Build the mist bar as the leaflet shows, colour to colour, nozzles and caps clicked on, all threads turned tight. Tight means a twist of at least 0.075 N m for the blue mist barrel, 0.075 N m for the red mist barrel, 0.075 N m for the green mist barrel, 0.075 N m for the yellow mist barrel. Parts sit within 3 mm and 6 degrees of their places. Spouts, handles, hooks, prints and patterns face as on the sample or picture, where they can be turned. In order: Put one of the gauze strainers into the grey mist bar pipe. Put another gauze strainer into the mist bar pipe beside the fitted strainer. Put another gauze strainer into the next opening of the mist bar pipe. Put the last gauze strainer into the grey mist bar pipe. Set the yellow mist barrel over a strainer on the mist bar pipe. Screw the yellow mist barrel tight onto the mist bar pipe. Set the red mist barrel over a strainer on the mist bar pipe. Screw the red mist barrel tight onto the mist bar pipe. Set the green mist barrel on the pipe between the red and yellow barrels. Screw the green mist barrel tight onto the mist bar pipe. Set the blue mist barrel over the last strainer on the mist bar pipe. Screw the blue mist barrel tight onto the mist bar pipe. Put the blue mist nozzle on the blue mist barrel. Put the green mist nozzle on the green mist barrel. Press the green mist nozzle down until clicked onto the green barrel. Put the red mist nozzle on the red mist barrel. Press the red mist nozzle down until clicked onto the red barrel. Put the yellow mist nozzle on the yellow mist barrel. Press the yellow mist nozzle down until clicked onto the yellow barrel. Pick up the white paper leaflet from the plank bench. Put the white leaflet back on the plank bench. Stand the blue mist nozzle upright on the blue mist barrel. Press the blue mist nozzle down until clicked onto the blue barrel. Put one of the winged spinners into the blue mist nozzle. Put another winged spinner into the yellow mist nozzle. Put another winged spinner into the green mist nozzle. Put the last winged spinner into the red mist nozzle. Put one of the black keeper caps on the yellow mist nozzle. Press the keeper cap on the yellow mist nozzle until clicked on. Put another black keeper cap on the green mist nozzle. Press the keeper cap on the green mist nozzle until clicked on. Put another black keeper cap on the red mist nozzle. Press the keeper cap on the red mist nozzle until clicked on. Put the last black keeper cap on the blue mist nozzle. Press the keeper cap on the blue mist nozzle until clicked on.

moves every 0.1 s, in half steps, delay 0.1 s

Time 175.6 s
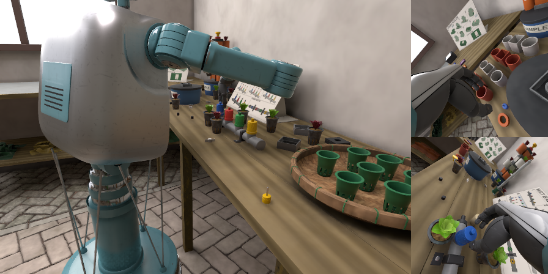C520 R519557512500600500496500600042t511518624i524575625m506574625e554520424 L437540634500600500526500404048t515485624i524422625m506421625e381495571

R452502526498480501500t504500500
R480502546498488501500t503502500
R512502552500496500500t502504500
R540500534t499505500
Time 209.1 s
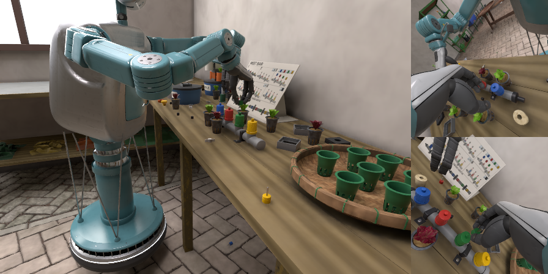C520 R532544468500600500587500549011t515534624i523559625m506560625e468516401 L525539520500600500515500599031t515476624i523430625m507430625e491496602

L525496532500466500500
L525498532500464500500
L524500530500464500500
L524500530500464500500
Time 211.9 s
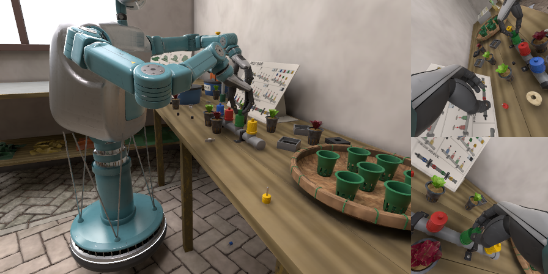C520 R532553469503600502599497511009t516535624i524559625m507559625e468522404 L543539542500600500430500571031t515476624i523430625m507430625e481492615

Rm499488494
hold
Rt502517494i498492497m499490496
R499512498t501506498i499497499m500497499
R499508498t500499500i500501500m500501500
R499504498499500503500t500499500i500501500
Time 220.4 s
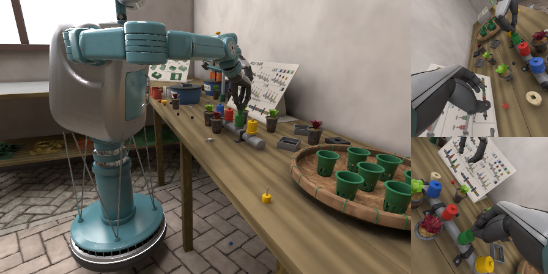C520 R532550468501600501578499563000t515545623i524549625m505547623e467498397 L543539542500600500430500571031t515476624i523430625m507430625e481492615

hold
hold
R498518497t502512494i498495497m500497497
R498514497t501499499i500504500m501507501
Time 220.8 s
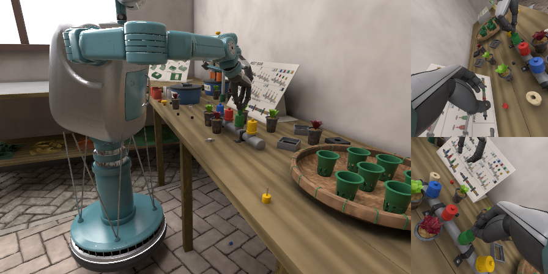C520 R532550468501600501578499562000t515545623i524549625m505547623e467498397 L543539542500600500430500571031t515476624i523430625m507430625e481492615

R501508497t500486502i500513501m501514502
R501504497t500482502i501514501m501515502
R502502499t499484502i501515501m501517503
R500500500i499509500m500515503
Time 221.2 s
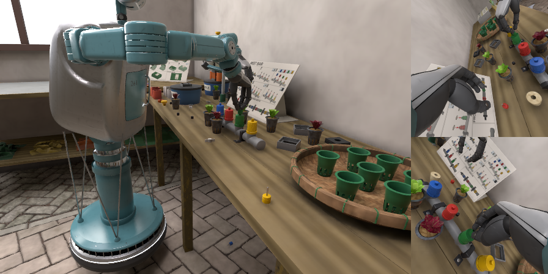C520 R532550468500600500578500562013t515532624i524562625m506558623e467498397 L543540542500600500430500571031t515476624i523430625m507430625e481493615

R500498500i499503500m500511502
R503498501m500503501
Ri500499500m500498500
Ri500499500
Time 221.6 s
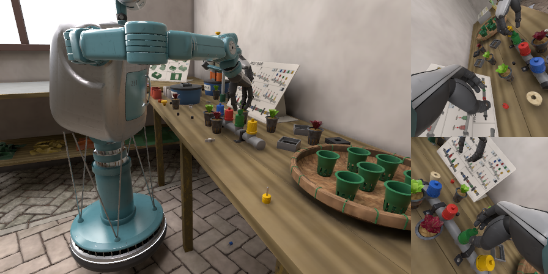C520 R532550468500600500578500562026t515527624i524567625m506570626e467498397 L543539542500600500430500571031t515476624i523430625m507430625e481492615

Rm500497500
hold
Rm500499500
R501504502
R504512502
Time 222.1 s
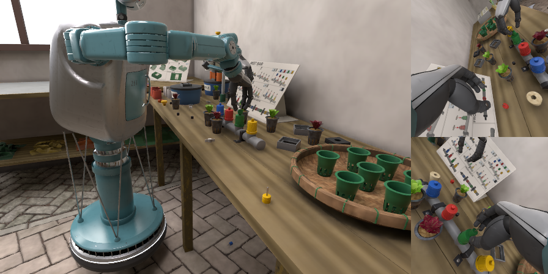C520 R532550468500600500578500562025t515527624i524566625m506566626e467498397 L543540542500600500430500571031t515476624i523430625m507430625e481492615

R504516502
R501514502
hold
hold
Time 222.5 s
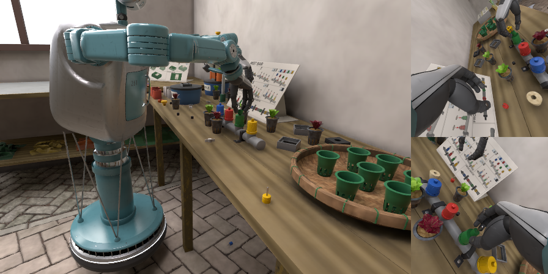C520 R533552469500600500578500562024t515527624i524566625m506566626e468499398 L543540542500600500430500571031t515476624i523430625m507430625e481492615

Rt500501500i500499500m500499500
Rt500505500i500495500m500494500
Ri500495500
Rt500505500i500495500m500494500
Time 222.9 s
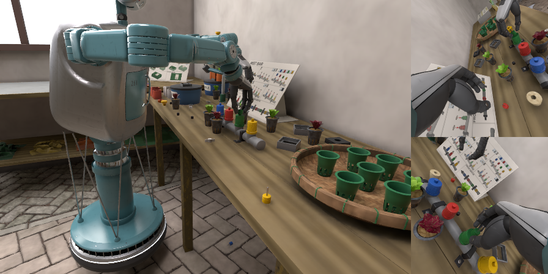C520 R533552469500600500578500562017t515531624i524563626m506562626e468499398 L543540542500600500430500571031t515476624i523430625m507430625e481492615

Rt500505500i500495500m500499499
Rt500504500
R500502500t500503499i500498499m500496498
Rt501506497i499497498m500493498
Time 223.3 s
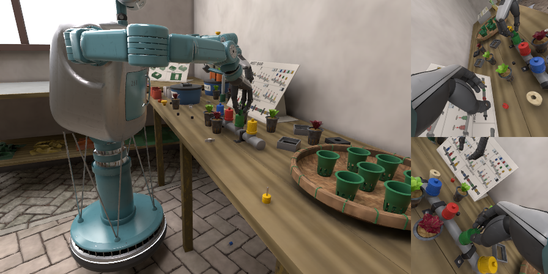C520 R533552469500600500578500562013t515533625i524560626m506562625e468499398 L543540542500600500430500571031t515476624i523430625m507430625e481492615

hold
Rt501507498i499496499
hold
hold
Ri500497499
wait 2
R499500498500506500500
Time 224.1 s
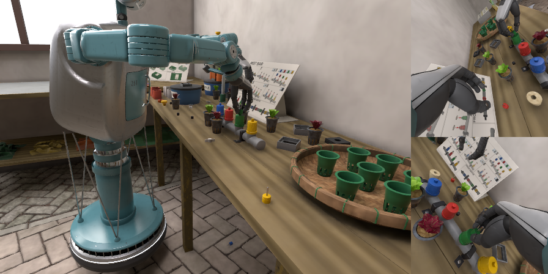C520 R533552469500600500578500562012t515533624i524559625m507560625e468499398 L543540542500600500430500571031t515476624i523430625m507430625e481492615

R499502498500512500500
R496504498500522500500
R495506496500532500500t500508498
R495506496498536501500t501509498i499496499m499494498
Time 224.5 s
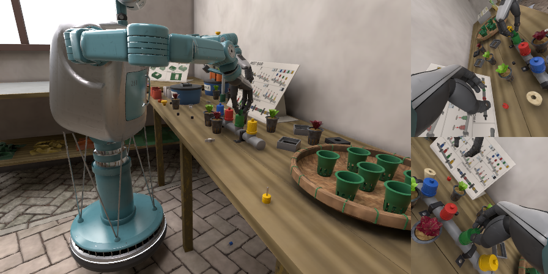C520 R533553469500600500585500552011t515534624i524560625m507561626e468499398 L543540542500600500430500571031t515476624i523430625m507430625e481492615

R496506498498538501500t501509497i498495498m499493497
R497506499500538500500m499492497
R500506500500538500500m500492497
R500504500500528500500t502508498
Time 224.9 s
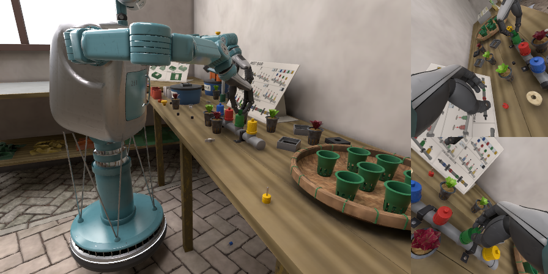C520 R532553469501600500596499527010t514535623i524560625m506561626e470499400 L543540542500600500430500571031t515476624i523430625m507430625e481492615

R499504498
hold
R499504498498502501500
hold
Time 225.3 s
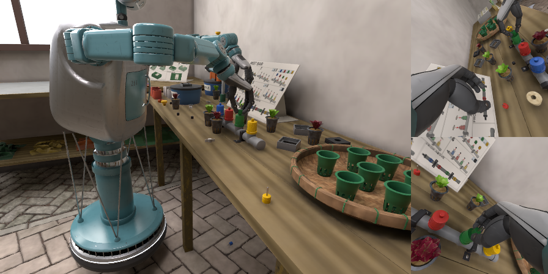C520 R532553469501600500598499519010t515534624i524559625m506560626e470499401 L543540542500600500430500571031t515476624i523430625m507430625e481492615

hold
R498506497501492502500
R495508496501480502500
R494508494498474501500
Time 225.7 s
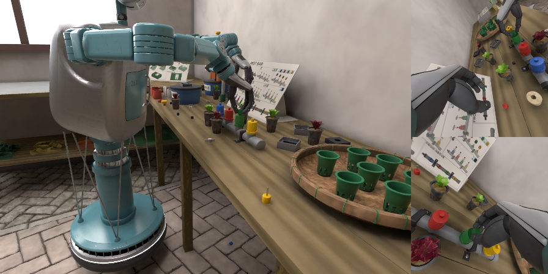C520 R532553469501600500598499522010t515534624i524559625m506560626e470499400 L543540542500600500430500571031t515476624i523430625m507430625e481492615

R497506495498470501500
R498506497499468503500e491496489
R499504498501470502500
R497504499500478500500
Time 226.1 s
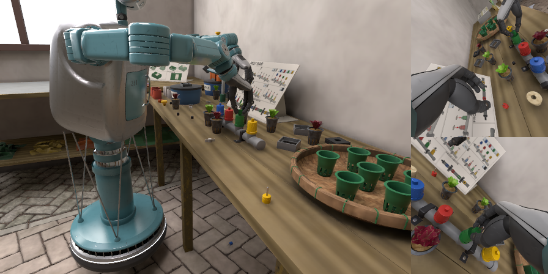C520 R532553468500600500590500543010t517535624i524561625m506559625e468498398 L543540542500600500430500571031t515476624i523430625m507430625e481492615

hold
hold
Rt498508498m500495499
R498504501t499504499i500497499m500498499
R498502501499498503500t501500500i500501500m500500499
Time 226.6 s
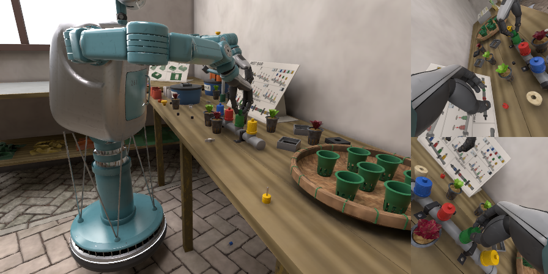C520 R532553468501600500587499548010t517535624i524561625m506559626e468498397 L543540542500600500430500571031t515476624i523430625m507430625e481492615

Rt500499500m500501500
R498500501t500498500i500502500m500501500
R499500503t500498500i500502500m500502500
R499498503t500497500i500503500m500503500
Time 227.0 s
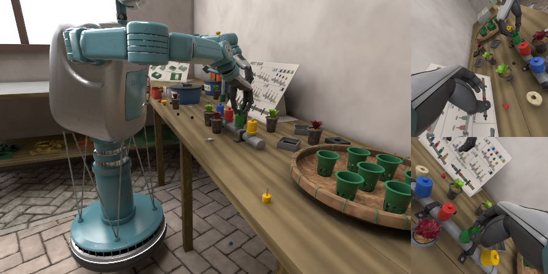C520 R532553468500600500587500549015t517533624i524563625m506561625e468498398 L543540542500600500430500571031t515476624i523430625m507430625e481492615

R499494503500494500500t500497500m500503500
R500488500502488499500i500501500m500503500
R502486499502486499500i500499500m500501500
R502488499500488500500t499499500i500499500m500501500
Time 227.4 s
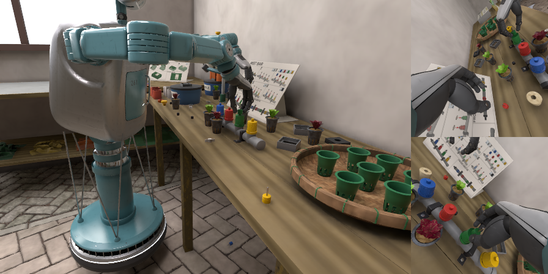C520 R532552469500600500585500553020t517530624i524566625m506565625e468498398 L543540542500600500430500571031t515476624i523430625m507430625e481492615

R502492499500492500500t499498500i500501500
Rt498498500i500501500
R500500500
hold
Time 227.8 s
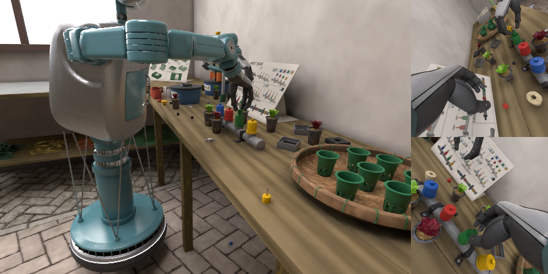C520 R532550468500600500581500558022t516528624i524566625m506566625e467497397 L543540542500600500430500571031t515476624i523430625m507430625e481492615

Rt500503500i500498500m500497500
Rt500505500i500495500m500495500
Rm500495500
Rt500504500i500495500m500495500
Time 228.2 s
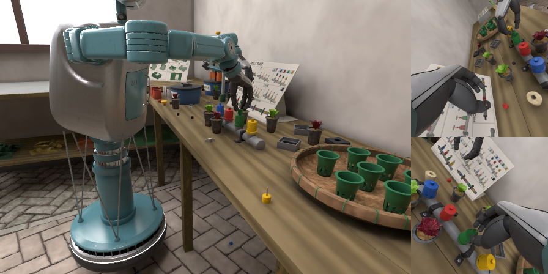C520 R532550468500600500581500558016t515531624i524562625m506562626e467498397 L543540542500600500430500571031t515476624i523430625m507430625e481492615

Rt500504500i500496500
Rt500505498i499498499m500497498
Ri499499499
Rt500505498i499497499m500496498
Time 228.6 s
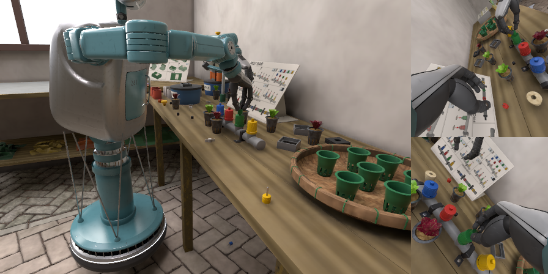C520 R532550468500600500581500558008t516536623i523558625m506559625e467498397 L543540542500600500430500571031t515476624i523430625m507430625e481492615

hold
Rm500496499
Rt500504500m500496499
Ri500498500
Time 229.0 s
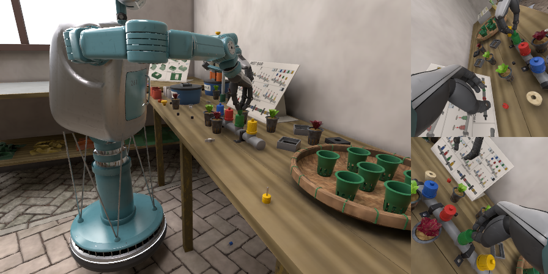C520 R532550468500600500581500558004t516539623i523556624m506558625e467497397 L543540542500600500430500571031t515476624i523430625m507430625e481492615

Rt500505499m500495499
Rt500506498i500498499m500495498
R500504500t501507498i500498499
Rt501507497i500498499m499494497
R498506501t500504498i500499500m499495498
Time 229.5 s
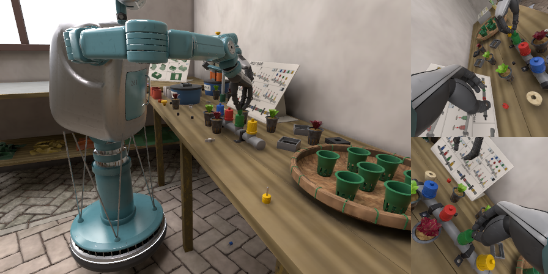C520 R533550468500600500581499558002t516540623i523555624m507558625e467497397 L543540542500600500430500571031t515476624i523430625m507430625e481492615

R498510501t500502499i500501500m500496498
R497512499498500501500
R499516498i499500500
R497520499t500505499i500499500m500495498
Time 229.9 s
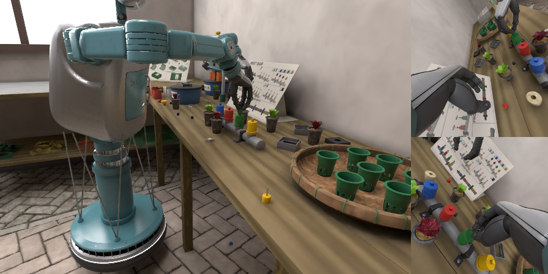C520 R532550468501600500582499558002t516540622i523555624m506558625e467498397 L543539542500600500430500571031t515476624i523430625m507430625e481492615

R496520498t500507498i500498500m500494498
R498520497i500498499
hold
Rt500505498m499495498
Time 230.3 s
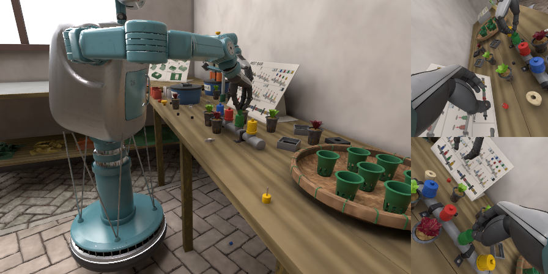C520 R532550468501600500581499558002t517540623i523555624m507558625e467498397 L543540542500600500430500571031t515476624i523430625m507430625e481492615

Ri500499500
R499524498
R498526497t500506498i499498499m500494497
R498528497t500508498i499497499
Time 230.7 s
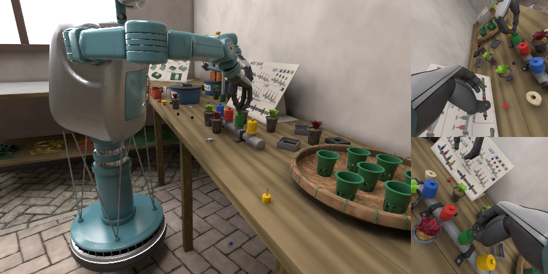C520 R532550469501600500581499558002t517540622i523555624m506558625e467498397 L543539542500600500430500571031t515476624i523430625m507430625e481492615

R498532497
Rt500509497i499496499m500493497
hold
hold
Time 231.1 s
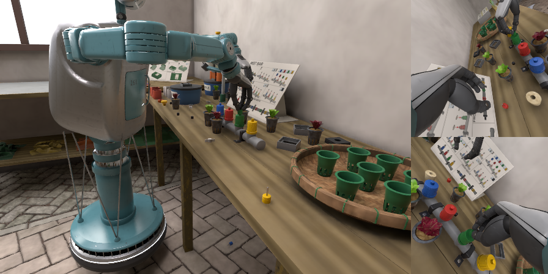C520 R532550468502600500581498558002t517540622i523555624m506558625e467498397 L543539542500600500430500571031t515476624i523430625m507430625e481492615

R498534497499502503500
R498538497499504503500
R498540497498504504500
R498542497498504504500
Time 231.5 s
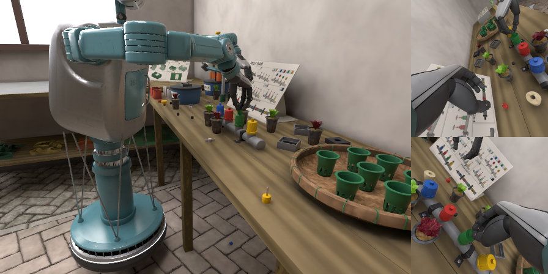C520 R532550468502600501582498556002t516540622i523555624m506558625e467498397 L543539542500600500430500571031t515476624i523430625m507430625e481492615

hold
R497542495499502506500
hold
hold
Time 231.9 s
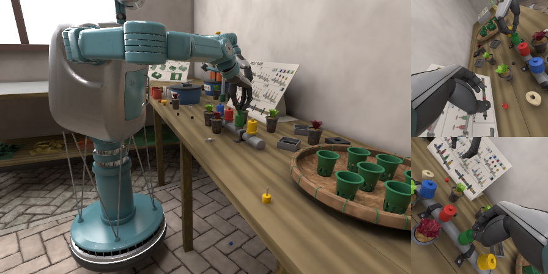C520 R532550469502600501583498555002t516540622i523555624m506558625e467498397 L543539542500600500430500571031t515476624i523430625m507430625e481492615

R498540494501500509500
R500540493506500513500
R502540492508500516500
R502538492510500515500
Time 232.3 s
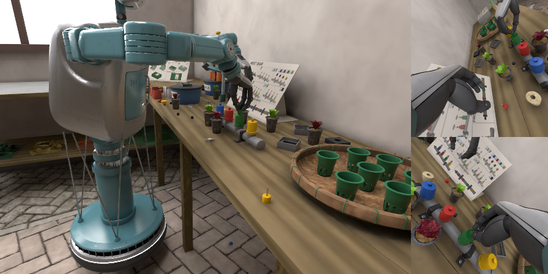C520 R533551468498600505583499555002t516540622i523555624m506558625e467499397 L543539542500600500430500571031t515476624i523430625m507430625e481492615

R501532494509500514500
R498532494508500512500
R500532496
hold
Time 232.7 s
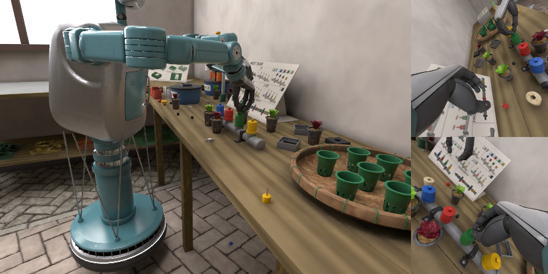C520 R533552468491599512583501555001t517540622i523555624m506558625e467501397 L543539542500600500430500571031t515476624i523430625m507430625e481492615

R498532497
hold
Rt500507498i499497499 L503508498
R497524499497500502500t499502500i500501500m500497499 L502532499
R496518500493502500500t499492502i500508501m500504500 L503558501e499514503
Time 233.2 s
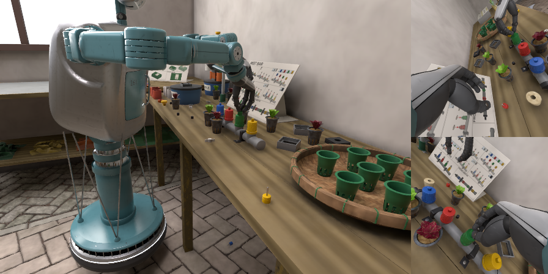C520 R533552468491599512583501556001t517540622i523555624m506558625e467501397 L543540542500600500430500571031t515476624i523430625m507430625e481492615

R497510502492502498500t499486502i501512501m500509500 L503574501
R498504504492500495500t499483502i501513501m500510500e502488503 L502572499
R498500504493500493500t499483503 L500558500
R499488503492500491500t499493501i500503500 L500536500
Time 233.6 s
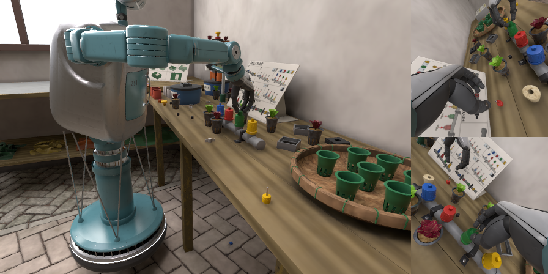C520 R533552468494600506584502555025t516527624i524567625m507567625e467499397 L543555541500600500430500572031t515476624i523430625m507430625e482498615

R498480501t500499500 L500518500
R501470497i500499500
R500460478500508500500t500502500m500499500
R500456455500516500500
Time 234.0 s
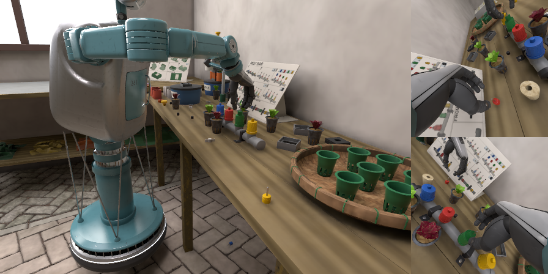C520 R533548468497600503584501555030t515524624i524569625m507569625e467496397 L543558542500600500430500571031t515476624i523430625m507430625e482499615

R502466428500524500500
R503480408498528501500
R503488396497530499500
R503492396497532499500
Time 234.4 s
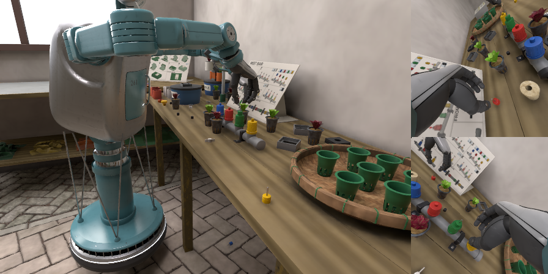C520 R533540451497600503593501538028t515525624i524568625m506568625e458493388 L543558541500600500430500572031t515476624i523430625m507430625e482499615

R501496397498532501500e457494466
R503496396498530501500e460494471
R503496396497530499500e462496474
R501498397497530499500
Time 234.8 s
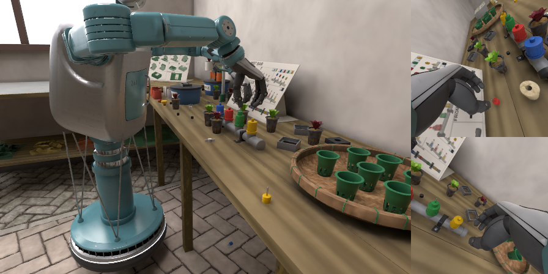C520 R533539428498600503599501515028t515525624i524568625m506568625e449492381 L543558542500600500430500571031t515476624i523430625m507430625e482499615

R504500398499530498500
R504500398499530498500
R501500397498532501500
R501500397498532501500
